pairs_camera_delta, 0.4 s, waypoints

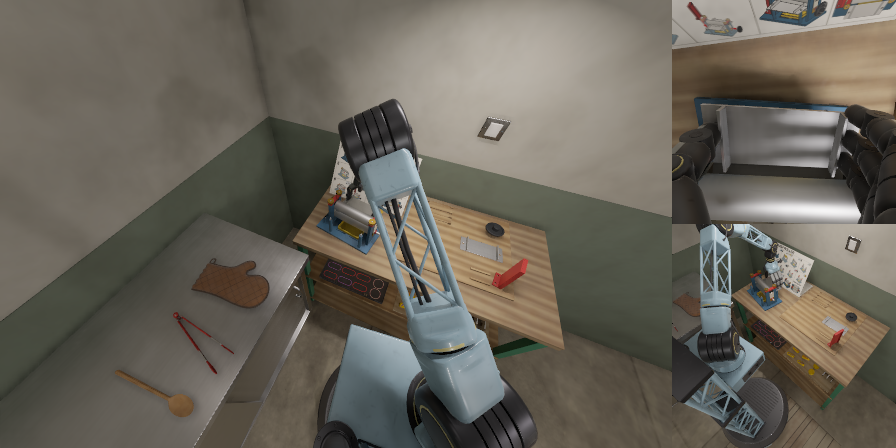R 130 -99 1065, -2 63 78, 83 44 -34, 131, tips 0 -80 176, 30 73 178, 0 74 178, -30 74 178. Base. Head 17 52. Camera 1766, 1 -62 -79

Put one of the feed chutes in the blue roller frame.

position x=+0 y=+2 z=+2 rotation rx=+0.0 ry=+0.0 rz=+0.1 grip=-15 thumb thumb_x=+0 thumb_y=+18 thumb_z=+3 index index_x=+0 index_y=-10 index_z=+2 middle middle_x=+0 middle_y=-10 middle_z=+2 ring ring_x=+0 ring_y=-9 ring_z=+2 | head pan=-0.1 tilt=+0.0
